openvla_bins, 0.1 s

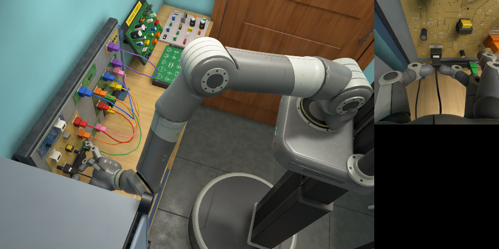R -359 158 1013, -87 -3 50, 35 -76 55, 10, tips 0 -19 158, 30 97 176, 0 15 160, -30 97 175. Base. Camera 1946, 11 -55 -83

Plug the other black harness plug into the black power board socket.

127 127 128 128 128 128 0 128 128 128 128 127 129 128 128 128 128 127 129 128 128 128
